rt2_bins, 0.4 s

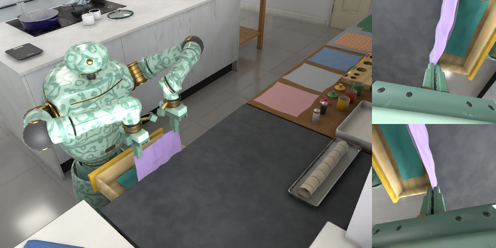R 502 -64 927, 1 -1 -100, 100 3 1, 2. L 496 136 926, 1 -1 -100, -100 -3 0, 2. Base. Camera 1297 -563 1734, -58 55 -60, 72 69 -6

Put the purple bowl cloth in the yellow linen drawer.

0 95 127 127 128 129 126 255 98 128 128 128 129 126 255 128 128 128
